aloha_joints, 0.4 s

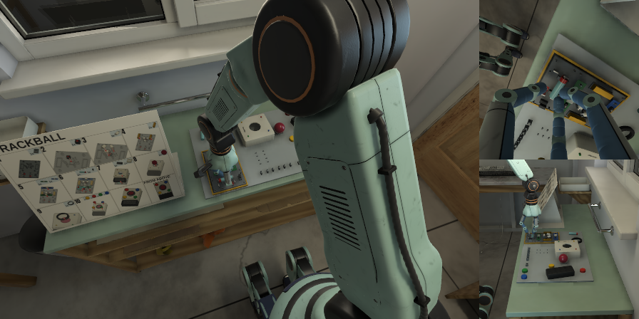R joints -17 26 113 -7 31 23, 401 132 54, -1 -1 -100, 100 0 -1, 18, tips 0 -31 146, 9 4 147, -9 4 147. Torso joints 172. Base. Head -17 57. Camera 46 189 698, 52 -16 -84, -30 -95 0
[-0.299, 0.456, 1.974, -0.119, 0.539, 0.400, 0.12, 0.000, -0.031, 0.146, 0.009, 0.004, 0.147, -0.009, 0.004, 0.147, 0.172, 0.000, 0.000, 0.000, -0.301, 0.999]

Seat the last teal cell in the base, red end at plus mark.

[-0.297, 0.472, 1.924, -0.113, 0.572, 0.313, 0.13, 0.000, -0.033, 0.146, 0.009, 0.005, 0.147, -0.009, 0.004, 0.147, 0.172, 0.000, 0.000, 0.000, -0.301, 0.998]
